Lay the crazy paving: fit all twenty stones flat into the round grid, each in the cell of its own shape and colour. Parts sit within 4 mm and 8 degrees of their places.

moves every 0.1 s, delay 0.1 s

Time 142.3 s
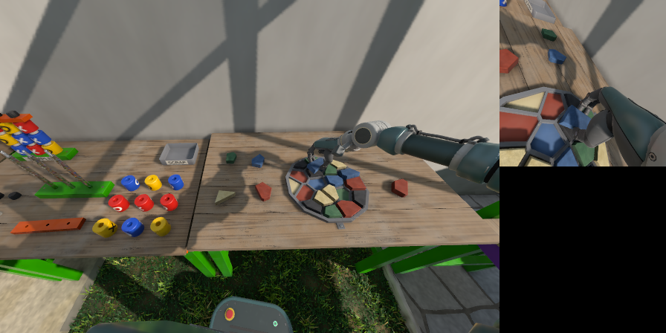C548 R570618368500600499439500579030t515523624i524569625m507569625r490543556l478542551e612547276

R524509526501480500500e483530525
R515508517501486500500
R507503507501493499500
R502500501
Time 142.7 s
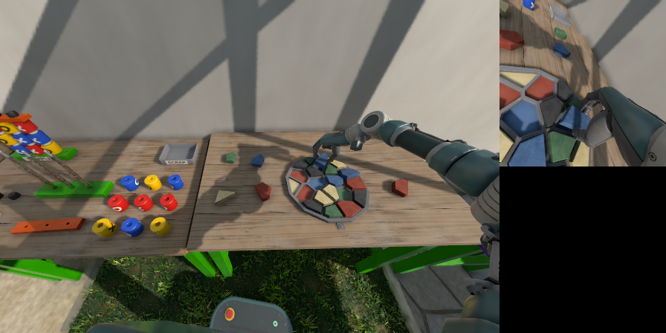C548 R577622375500600500424500565030t515523624i524569625m507569625r490543556l478542551e607556282

hold
hold
R499502500500501500500
R498504500500502500500
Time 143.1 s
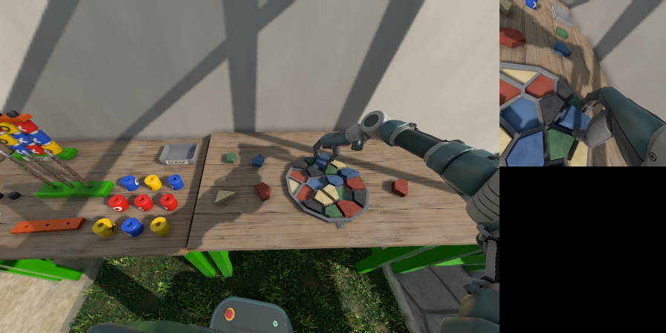C548 R577622376500600500424500565030t515523624i524569625m507569625r490543556l478542551e606556283

R498506499500503500500
R499507499
R499507499t504525492
R499506499t503519495i498490497m499492497
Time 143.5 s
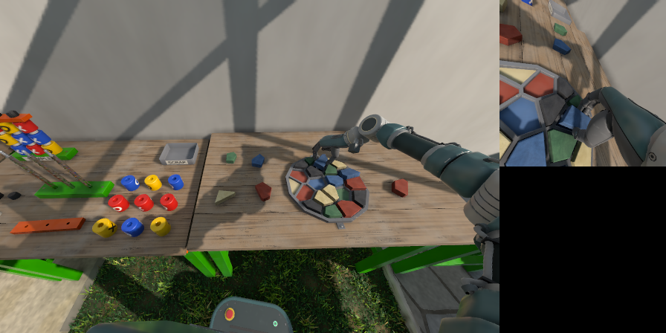C548 R577625376500600500425500567030t515523624i524569625m507569625r490543556l478542551e606557283

R499504499t501506499i499496499m500497499
R499502499t499500500i500499500m500499500
Rm501500500
hold
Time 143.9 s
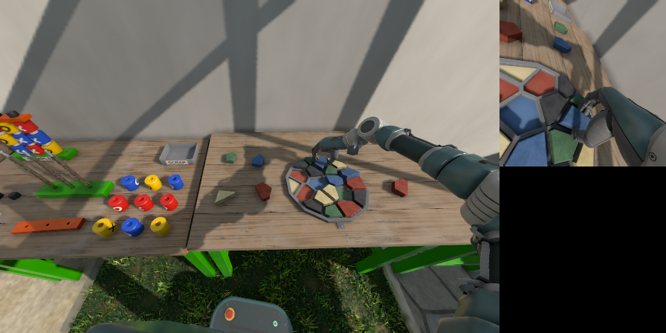C548 R577626376500600500426500567033t516521625i524569625m507568625r490543556l478542551e606558283

hold
Rt499498500i500504500m500505500
Rt499496499i500506500m500507500
Ri501506500m500507501
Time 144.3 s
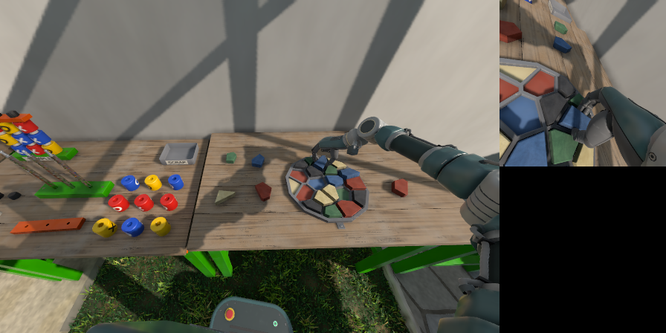C548 R577626376500600500426500567035t516521624i524571625m507570624r490543556l478542551e606558283

Ri501506500m500507501
R498498499t499495500i501506500
R498496499
R498491499t499489501i500511501m500512502r500499502l500499501
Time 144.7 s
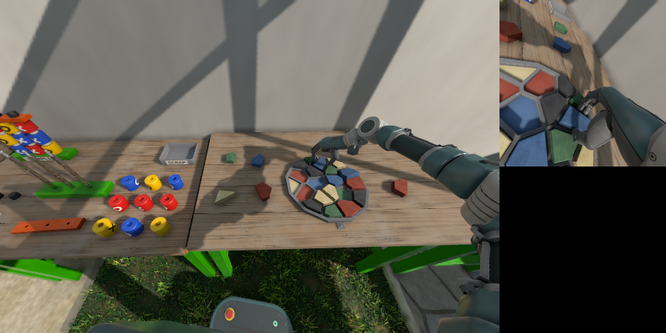C548 R577626376500600500426500567041t515518623i524574624m507575624r490543556l478542551e606558283

R498487499i500511501m499511501r500498506l501498505
R493484497t500496500i499506500m499504500r500498504l500499504
R485486493500501500500t501502500i499498500m500498500r500497504l500499503
R472489489500502500500i500496500m500496500r500498504l500500502
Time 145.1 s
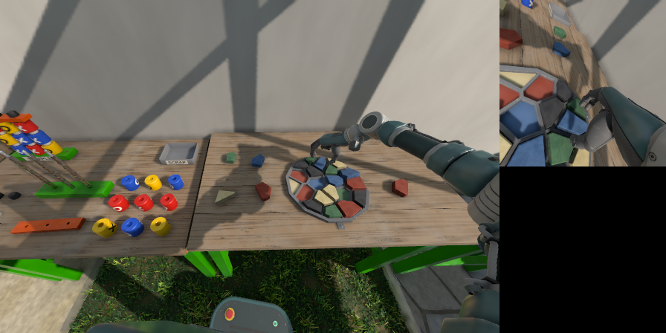C548 R575620375500600500426500567056t515511624i524583625m506583625r490540561l478540555e607555282

R457494483500502500500e502485496
R446498479500503499500t500501500l501500502
R441499477500503499500i500499500r500500502
R438499476500503500500r500501501l500500502e492480507
